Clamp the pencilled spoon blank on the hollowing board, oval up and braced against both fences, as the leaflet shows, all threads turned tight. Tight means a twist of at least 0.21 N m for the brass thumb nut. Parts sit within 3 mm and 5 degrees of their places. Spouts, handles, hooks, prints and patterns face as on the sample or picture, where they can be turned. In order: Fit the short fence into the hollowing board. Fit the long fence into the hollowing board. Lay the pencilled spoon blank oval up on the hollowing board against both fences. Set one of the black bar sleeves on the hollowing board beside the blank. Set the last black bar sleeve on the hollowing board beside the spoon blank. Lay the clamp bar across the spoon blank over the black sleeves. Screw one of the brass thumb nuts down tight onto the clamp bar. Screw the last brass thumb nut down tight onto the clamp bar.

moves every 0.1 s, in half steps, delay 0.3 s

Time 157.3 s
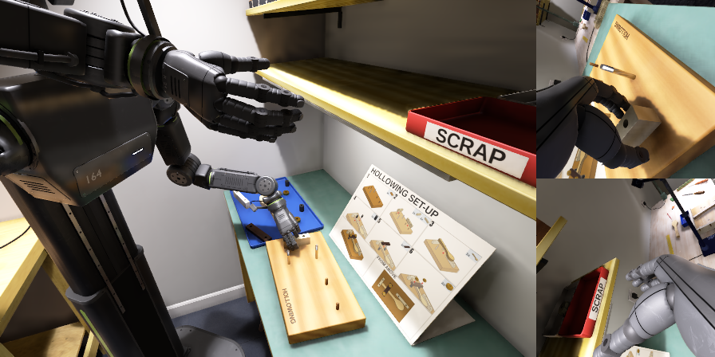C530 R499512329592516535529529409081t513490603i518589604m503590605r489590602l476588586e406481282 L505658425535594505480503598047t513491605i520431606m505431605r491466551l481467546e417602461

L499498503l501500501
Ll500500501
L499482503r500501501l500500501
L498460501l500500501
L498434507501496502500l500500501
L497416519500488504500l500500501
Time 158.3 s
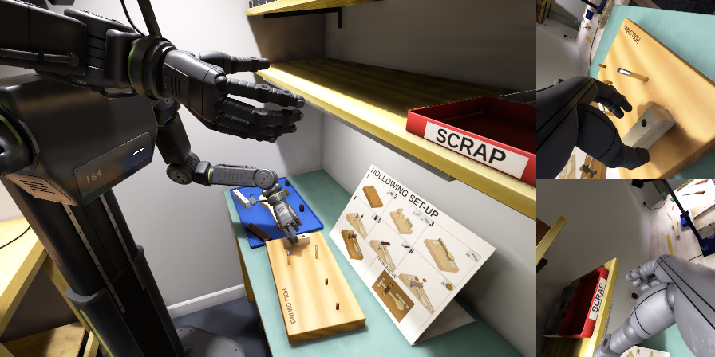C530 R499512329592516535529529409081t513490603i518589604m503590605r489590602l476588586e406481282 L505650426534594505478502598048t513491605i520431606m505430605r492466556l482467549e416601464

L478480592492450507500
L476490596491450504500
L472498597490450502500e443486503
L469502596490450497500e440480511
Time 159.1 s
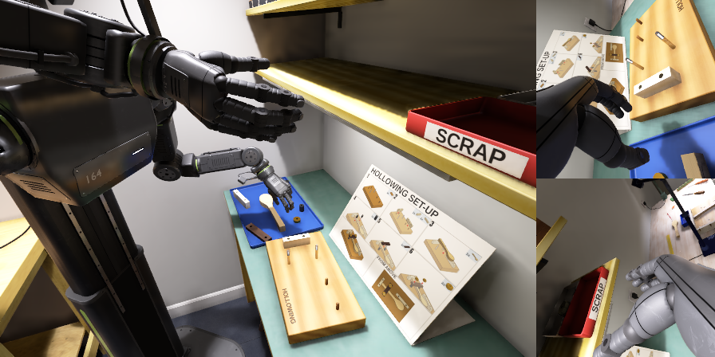C530 R499512329592516535529529409081t513490603i518589604m503590605r489590602l476588586e407481282 L498639453523597511433508574048t513491605i520431606m505430605r492466556l482467549e400596467

L452508590496450495500e442462521
L448506587496450500500e445462519
L448506585494448502500e451462517
L444506582493448505500e457468511
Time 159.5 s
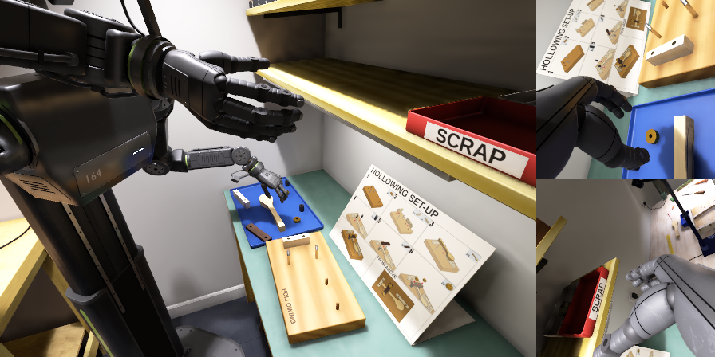C530 R499512330592516535529529409081t513490603i518589604m503590605r489590602l476588586e407481282 L493640466522597512417512555048t513491605i520431606m505430605r492466556l482467549e392592469

L445506578493450509500
L444506576490452513500
L444506571486454514500
L444508570485454517500
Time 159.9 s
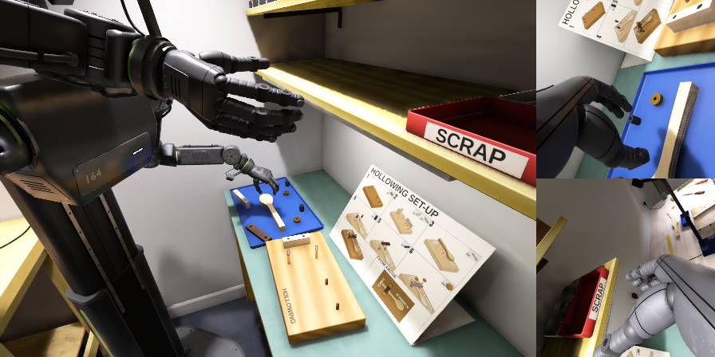C530 R499512330592516535529529409081t513490603i518589604m503590605r489590602l476588586e407481282 L484642482517598515404513526048t513491605i520431606m505430605r492466556l482467549e383586472

L444508565483454517500
L443510563480456519500
L444512559477458518500
L443514557474458517500
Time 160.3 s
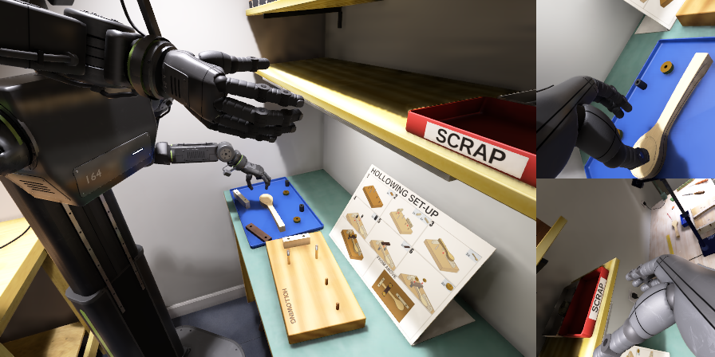C530 R499512329592516535529529409081t513490603i518589604m503590605r489590602l476588586e407481282 L475643493506599510400506500048t513491605i520431606m505430605r492466556l482467549e380585469

L444520554474458515500
L445526552473460513500
L446536547472460511500
L449548544473460508500
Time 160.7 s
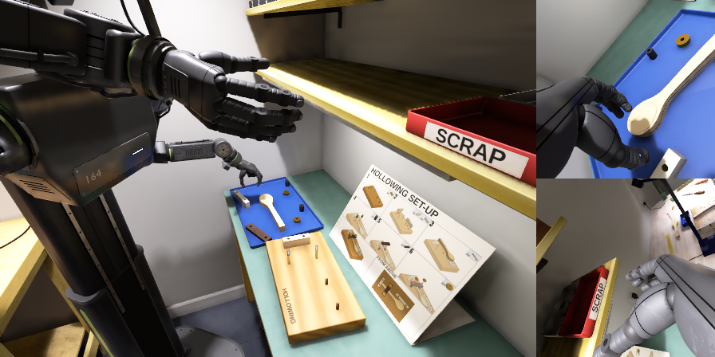C530 R499512330592516535529529409081t513490603i518589604m503590605r489590602l476588586e407481282 L466645502495600497403495476048t513491605i520431606m505430605r492466556l482467549e379584470

L456556535479466506500
L468562523487476505500
L480550514
L490532506498494501500
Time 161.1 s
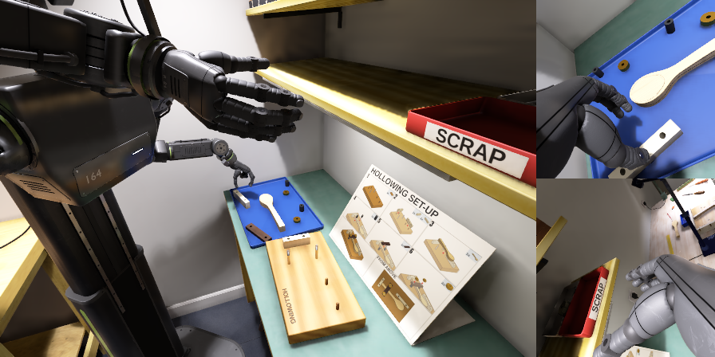C530 R499512330592516535529529409081t513490603i518589604m503590605r489590602l476588586e407481282 L458650508492598482410485460048t513491605i520431606m505430605r492466556l482467549e379585470

hold
hold
hold
hold
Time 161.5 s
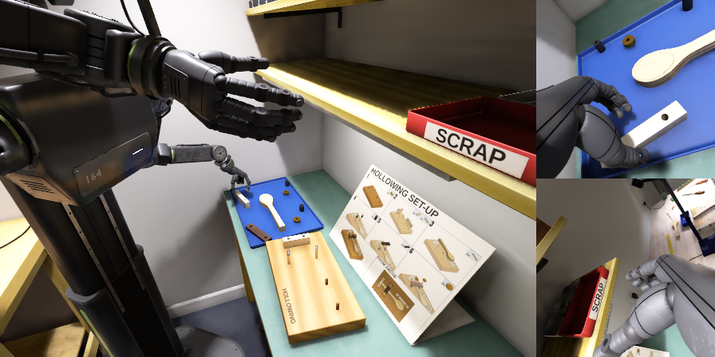C530 R499512330592516535529529409081t513490603i518589604m503590605r489590602l476588586e407481282 L454658511493597475415481451048t513491605i520431606m505430605r492466556l482467549e382587470

L497510499t500497500i500502500m500504500
L497524499t500495500i500504500m500505500
L497534499t500495500i500505500m500505500
L497538499t500495500i500505500m500505500
L499534498t500496500i500506500m500505500
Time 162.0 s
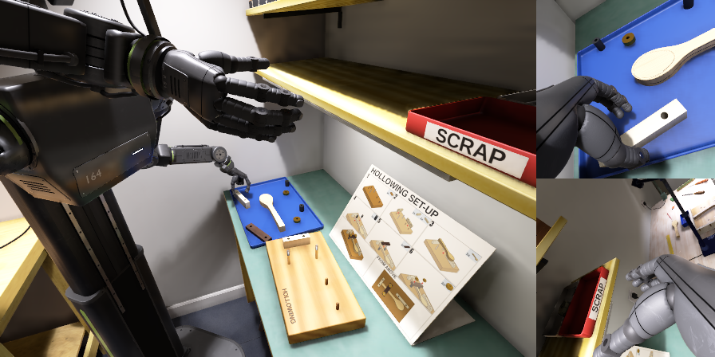C530 R499512330592516535529529409081t513490603i518589604m503590605r489590602l476588586e407481282 L454660511493597475415481451046t513490605i520432606m505432605r492466556l482467549e382587469

L499528498t500496500i500506500m500505500
L497518499501498502500t500496500i500507500m500505500
Lt500496500i500507500m500505500
Lt500496500i500507500m500505500
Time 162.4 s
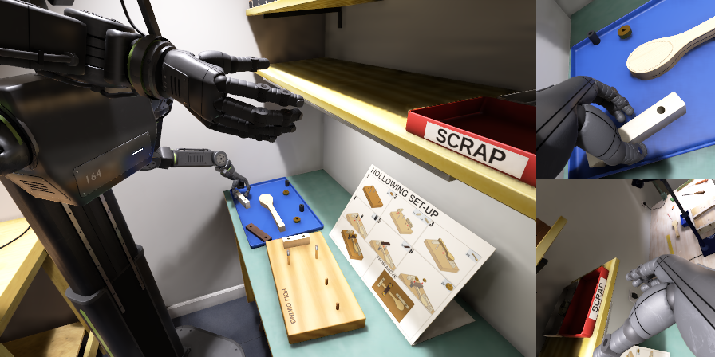C530 R499512330592516535529529409081t513490603i518589604m503590605r489590602l476588586e407481282 L454665511493597475415481451035t513485605i520437606m505438605r492466556l482467549e384588469

L499500498500500500500t500495500i500507500m500505500
Lt500495500i500507500m500505500
Lt500495500i500507500m500505500
Lt500500499i500502499m500506500
